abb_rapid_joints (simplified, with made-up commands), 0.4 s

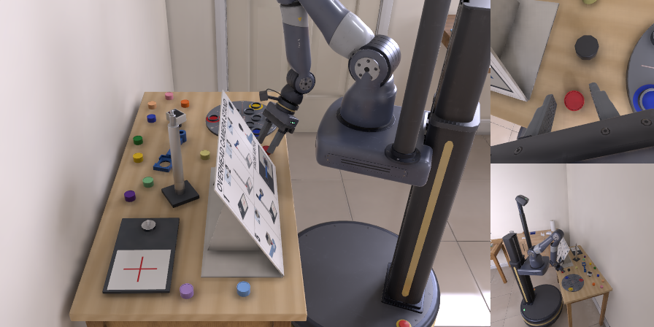R joints 10 58 131 131 37 -14, 339 54 33, 33 40 -85, 77 -63 0, 52. Torso joints 518. Base. Camera -48 1255 898, 28 -75 -60, -94 -35 0
MoveAbsJ [10.1,58.3,131.4,130.9,37.0,-14.0], v10, fine, tool0;
g_MoveTo 51.7;
Set_torso [518.3];
Set_base [0.0,0.0,0.0];

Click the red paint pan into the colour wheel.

MoveAbsJ [10.0,60.2,130.8,132.3,37.8,-15.7], v20, fine, tool0;
Set_base [-0.2,-0.1,0.0];
